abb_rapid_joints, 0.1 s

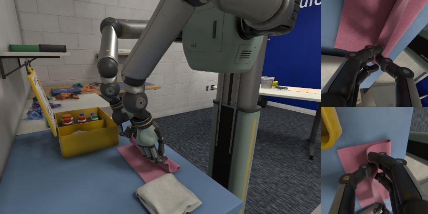R joints 93 20 -127 97 -59 19 -16, 405 -126 65, -36 0 -93, -93 -1 36, 0, tips 0 -7 145, 23 -3 143, 0 8 149, -23 -5 144. L joints 98 11 -135 99 -47 22 -158, 389 86 60, -36 0 -93, -83 -46 32, 0, tips 0 11 143, 23 8 143, 0 -7 149, -23 4 143. Torso joints 774. Base. Camera 676 580 412, -49 -83 -28, -86 51 1
T_ROB_R: MoveAbsJ [92.9,20.3,-126.9,97.1,-59.3,18.9,-15.9], vmax, fine, tool0;
T_ROB_R: g_MoveTo 0.0;
T_ROB_R: Set_thumb [0.0,-7.4,145.1];
T_ROB_R: Set_index [23.0,-3.4,143.0];
T_ROB_R: Set_middle [0.0,8.0,149.1];
T_ROB_R: Set_ring [-23.0,-4.5,143.8];
T_ROB_L: MoveAbsJ [97.6,10.9,-135.4,98.8,-47.5,22.1,-157.9], vmax, fine, tool0;
T_ROB_L: g_MoveTo 0.3;
T_ROB_L: Set_thumb [0.0,10.7,142.9];
T_ROB_L: Set_index [23.0,7.6,142.8];
T_ROB_L: Set_middle [0.0,-7.4,148.7];
T_ROB_L: Set_ring [-23.0,4.4,142.8];
Set_torso [774.1];
Set_base [0.0,0.0,0.0];

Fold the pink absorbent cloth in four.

T_ROB_R: MoveAbsJ [91.2,19.2,-127.5,93.6,-58.7,19.5,-17.3], vmax, fine, tool0;
T_ROB_R: Set_thumb [0.0,8.5,136.9];
T_ROB_R: Set_index [23.0,-3.7,142.8];
T_ROB_R: Set_middle [0.0,-7.8,142.5];
T_ROB_R: Set_ring [-23.0,-7.2,142.4];
T_ROB_L: MoveAbsJ [95.8,9.9,-136.3,95.6,-47.0,23.2,-159.5], vmax, fine, tool0;
T_ROB_L: g_MoveTo 0.2;
T_ROB_L: Set_thumb [0.0,0.0,137.9];
T_ROB_L: Set_index [23.0,7.9,142.6];
T_ROB_L: Set_middle [0.0,7.5,142.1];
T_ROB_L: Set_ring [-23.0,4.9,143.4];
Set_base [-0.1,-0.1,0.0];
